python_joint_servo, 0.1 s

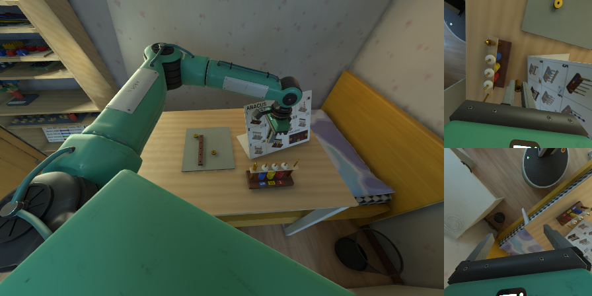R joints 7 113 20 120 -56 101 -144, 375 -419 463, 0 0 -100, 0 100 0, 110. L joints 97 22 -102 94 96 -81 15, 588 45 202, -1 1 -100, 83 56 0, 15. Torso joints 672. Base. Head 27 51. Camera 123 33 657, 56 29 -78, 45 -89 0
right.servo_j([0.125, 1.966, 0.354, 2.096, -0.979, 1.756, -2.514])
right.gripper.move(0.110)
left.servo_j([1.690, 0.386, -1.779, 1.640, 1.670, -1.411, 0.256])
left.gripper.move(0.015)
torso.move(0.672)
base.move(0.000, 0.000, 0.000)
head.move(0.470, 0.889)

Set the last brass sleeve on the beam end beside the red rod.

right.servo_j([0.125, 1.968, 0.355, 2.095, -0.977, 1.756, -2.514])
left.servo_j([1.675, 0.274, -1.752, 1.583, 1.669, -1.419, 0.296])
left.gripper.move(0.000)
head.move(0.467, 0.888)
